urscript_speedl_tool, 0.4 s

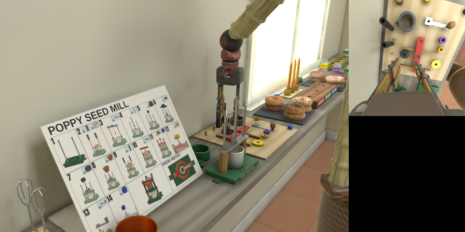R 206 459 1215, 1 100 0, 91 -1 -41, 40. Base. Camera 564, 0 36 93, 100 1 0

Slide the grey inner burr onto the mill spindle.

speedl(in_tool([0.028, -0.012, 0.050, 0.00, -0.02, 0.27]), a=5)
rq_move(177)
set_base([0.000, 0.000, 0.000])
